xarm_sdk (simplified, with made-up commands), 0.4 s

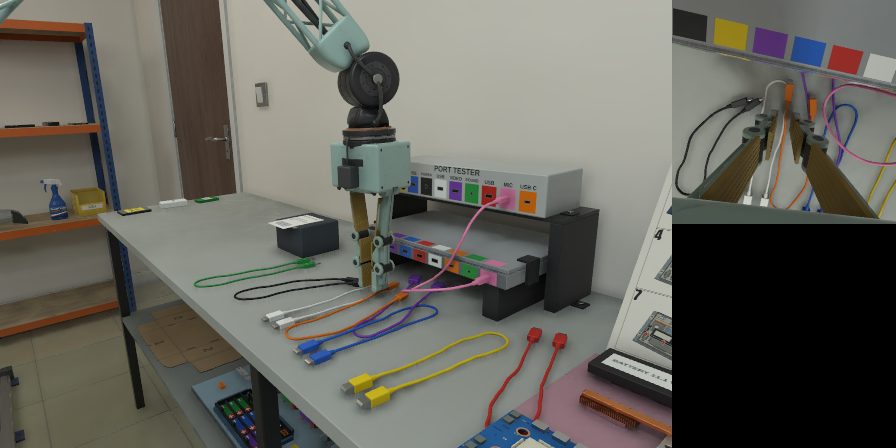R 778 -312 42, 1 -1 -100, 6 -100 1, 21. Camera 268 -917 343, 56 79 -25, 81 -59 -4
arm.set_servo_cartesian([778.4, -312.3, 42.0, 179.7, -0.4, 3.7])
arm.set_gripper_position(103)

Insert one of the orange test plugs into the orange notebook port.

arm.set_servo_cartesian([813.1, -314.5, 39.9, 179.7, -0.2, 3.7])
